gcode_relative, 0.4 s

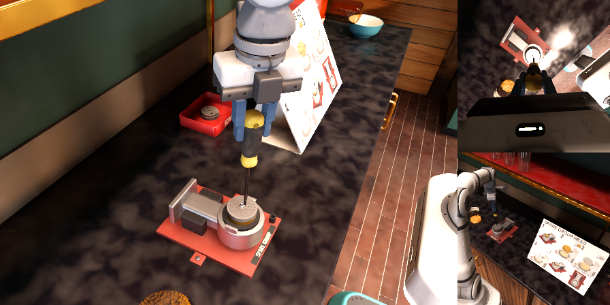R 479 245 1191, 3 -4 -100, -71 -70 0, 31. Base. Camera 319 640 1506, 34 -68 -65, -88 -47 2

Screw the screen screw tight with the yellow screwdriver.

G91 G1 X-0.2 Y-0.2 Z-6.7 A0.0 B0.0 C0.0 S0.0
